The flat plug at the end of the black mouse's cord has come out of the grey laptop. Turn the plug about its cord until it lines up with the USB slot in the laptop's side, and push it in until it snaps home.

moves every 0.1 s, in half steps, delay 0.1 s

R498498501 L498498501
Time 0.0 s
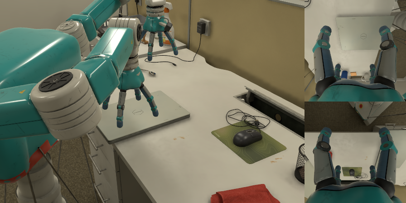C529 R477611431500600499529501596126t500427623i572500623m500572623r428500623e457566363 L496599514500600499471499404126t500573623i573500623m500427623r427500623e461559577

R498500501 L498502501
R500510500e504526499 L500510500e506520501
R499522498e508546501 L499522498e508536501
R499536498e510558500 L500534500e508546501
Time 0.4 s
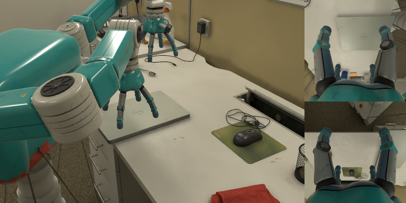C529 R477614431500600499529501596126t500427623i572500623m500572623r428500623e458571363 L496602514500600499471499404126t500573623i573500623m500427623r427500623e462563577

R498542501e510560500 L500542500e506548501
R498548501e510564500 L498548501e506552501
R500544500e510560500 L498544501e506550501
R500536500e507548499 L498536501e506544501
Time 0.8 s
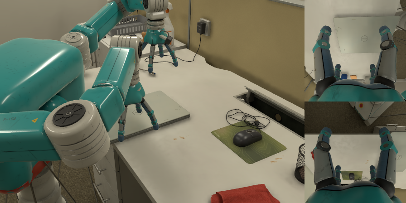C529 R477624431500600500529501596126t500427623i572500623m500572623r428500623e460584363 L496612514500600499471499404126t500573623i573500623m500427623r427500623e463573577

R497528500500500500500e507538499 L497528500e504536499
R497532500e507542499 L497532500e504536499
R500532500e507542499 L499532498e504534499
R498528501e508538501 L500528500e504532499
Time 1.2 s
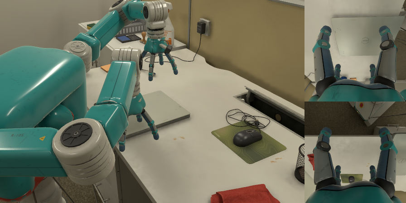C529 R477631431499600500529500596126t500427623i572500623m500572623r428500623e462593363 L496619514500600499471499404126t500573623i573500623m500427623r427500623e464581578

R498526501e507536502 L498524501e502532499
R498530501e508540501 L498530501501500502500e503536500
R500536500e510548500 L500536500e504542499
R499540498e510554500 L500540500e503546500
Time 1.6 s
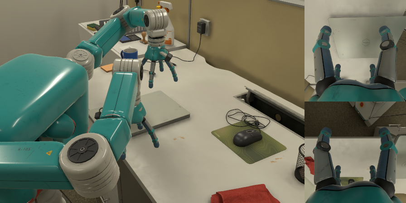C529 R477639431499600500529501596126t500427623i572500623m500572623r428500623e463602363 L497627514499600500471500404126t500573623i573500623m500427623r427500623e465589577

R497542500e511556501 L497542500e501548502
R498540501e511554501 L497542500e501548502
R498540501e511554501 L498540501e500546503
R498540501e511554501 L498540501e498544501
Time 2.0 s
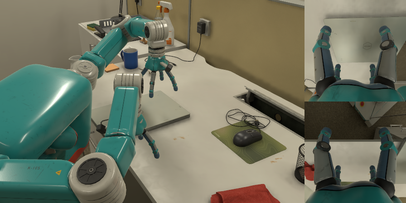C529 R477648431499600500529501596126t500427623i572500623m500572623r428500623e466614363 L496636514499600500471500404126t500573623i573500623m500427623r427500623e465599577

R497538500e513552503 L497538500499500498500e498544501
R497530500e513548503 L497530500e500544500
R497518500e511536504 L497518503e500532500
R498506501e505518503 L497506503e500516500
